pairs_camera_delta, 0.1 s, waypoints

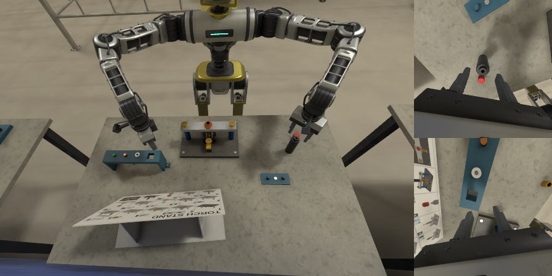R -227 19 776, 7 54 84, -45 -73 51, 45. L 377 -14 768, 6 54 84, -74 -54 41, 57. Base. Camera 800, -7 -54 -84

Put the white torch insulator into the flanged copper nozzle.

R: position x=-70 y=+33 z=-1 rotation rx=+0.8 ry=+7.4 rz=+11.9 | L: position x=-1 y=+0 z=+0 rotation rx=+0.0 ry=+0.2 rz=+0.2 | base forward=+0 left=+0 turn_left=+0.0
